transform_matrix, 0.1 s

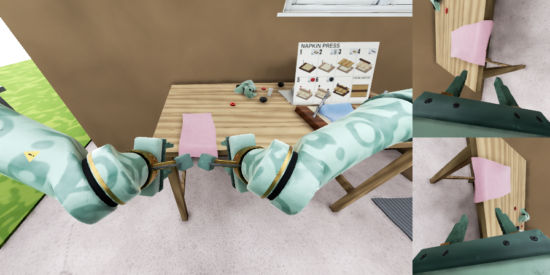R 496 -76 69, 74 14 -66, 65 11 75, 61. L 497 89 68, 73 -15 -67, -66 10 -74, 61. Base. Head -3 41. Camera 245 -4 362, 75 -4 -66, -5 -100 0
right matrix: -0.179 0.653 0.736 0.496 0.984 0.107 0.144 -0.076 0.015 0.750 -0.661 0.069; gripper: 0.061
left matrix: -0.178 -0.661 0.729 0.497 -0.984 0.104 -0.146 0.089 0.021 -0.743 -0.669 0.068; gripper: 0.061
base: 0.000 0.000 0.000
head: -0.050 0.721

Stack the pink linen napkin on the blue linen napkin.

right matrix: -0.128 0.575 0.808 0.509 0.990 0.022 0.140 -0.067 0.063 0.818 -0.572 0.051; gripper: 0.066
left matrix: -0.122 -0.581 0.804 0.508 -0.991 0.020 -0.136 0.081 0.063 -0.813 -0.578 0.050
